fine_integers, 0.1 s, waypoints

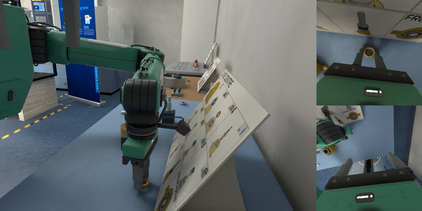R 447 -102 341, 0 -1 -100, 0 -100 1, 110. L 535 47 24, 0 2 -100, 0 -100 -2, 35. Base. Camera 665 -331 345, -23 92 -32, 97 26 4
44665,-10174,34052,31360,-12,52,11000,53505,4730,2421,-31265,52,39,3460,0,0,0

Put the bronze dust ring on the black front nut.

44671,-10198,34074,31410,-16,-14,11000,52025,6407,4421,-31281,55,9,0,39,-70,0
